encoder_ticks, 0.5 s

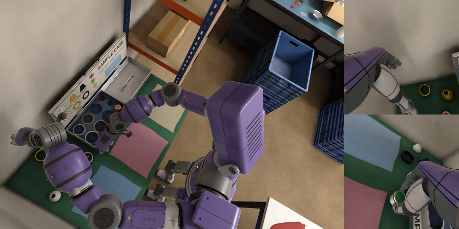R joints 82 11 -105 63 103 -32 -36, 483 85 30, 0 0 -100, 22 98 0, 16, tips 15 24 124, 15 67 126, 7 44 66, -10 41 59. L joints 97 30 -71 61 -128 76 -133, 670 229 313, 0 0 -100, -95 -30 0, 96, tips 15 12 123, 21 -106 124, 4 -106 125, -13 -107 122. Torso joints 521. Base. Camera 298 282 1175, -3 -45 -89, -87 -43 25
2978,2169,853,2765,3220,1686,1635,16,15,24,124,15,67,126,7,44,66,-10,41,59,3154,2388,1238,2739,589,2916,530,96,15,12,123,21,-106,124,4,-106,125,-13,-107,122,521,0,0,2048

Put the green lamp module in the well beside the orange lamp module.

3086,2221,812,2895,3208,1687,1754,1,16,29,123,16,61,124,7,44,67,-10,41,60,3155,2388,1239,2741,589,2917,531,96,15,12,123,21,-106,124,4,-106,125,-13,-107,122,521,0,0,2048
